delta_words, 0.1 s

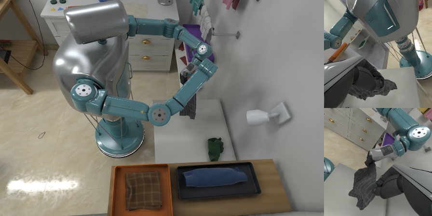R 231 728 555, -7 97 -25, 27 26 93, 0, tips 16 43 124, 20 52 126, 4 42 123. L 194 808 677, -2 100 -3, 72 3 69, 0, tips 14 -40 124, 21 -51 126, 4 -49 126. Base. Camera 1079, 7 86 51, 100 -8 0

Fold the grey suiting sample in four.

Rt501515494i500485494m500499499 L open 23t501515499i500482500m500482500 B500500500
